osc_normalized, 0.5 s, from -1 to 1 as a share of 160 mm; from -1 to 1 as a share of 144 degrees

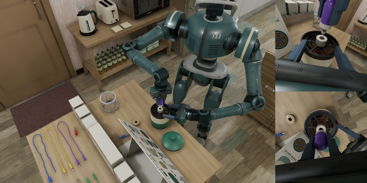R 454 -90 1000, 0 0 -100, -77 63 -1, 28. L 449 -46 938, 12 -96 -25, -99 -12 0, 71. Base. Camera 1155 267 1944, -55 -40 -73, -53 84 -6

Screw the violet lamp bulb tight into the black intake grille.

[-0.003, 0.002, -0.081, -0.001, 0.003, 0.001, 0.52, 0.000, 0.000, 0.000, 0.000, 0.000, 0.000, -0.29, 0.000, 0.000, 0.000]
